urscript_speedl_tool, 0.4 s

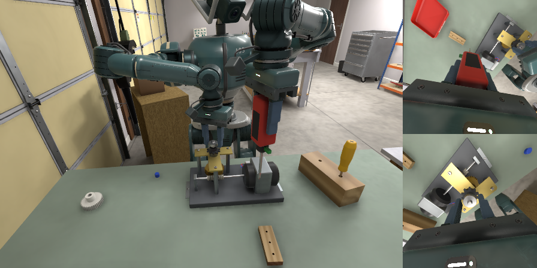R 16 349 563, 1 100 0, -88 1 47, 38. L 125 206 397, 0 100 -1, -28 1 96, 42. Base. Camera 526, -3 49 87, 100 6 0

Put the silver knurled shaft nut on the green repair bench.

speedl(in_tool([0.001, 0.000, 0.000, 0.01, -0.01, 0.31]), a=5) # right
rq_move(255) # right
speedl(in_tool([0.000, 0.000, 0.000, 0.00, 0.00, 0.00]), a=5) # left
rq_move(181) # left
set_base([0.000, 0.000, 0.000])
